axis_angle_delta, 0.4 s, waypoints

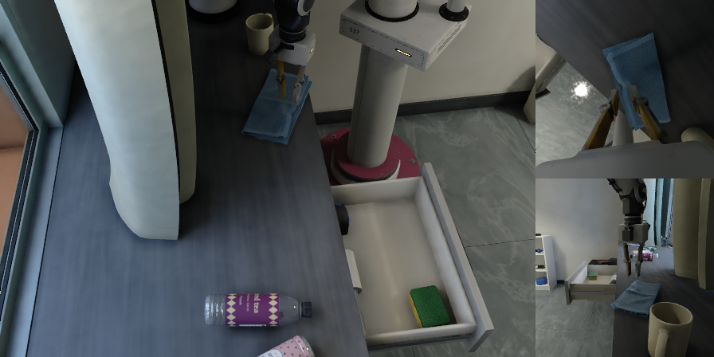R 566 10 227, 7 0 -100, 24 -97 2, 26. Camera 1349 604 1179, -45 -39 -80, -62 78 -3

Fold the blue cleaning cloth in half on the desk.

position: 6.8 2.7 -0.4; rotation: 0.06 -0.19 -0.98 29.1; gripper: 2.1
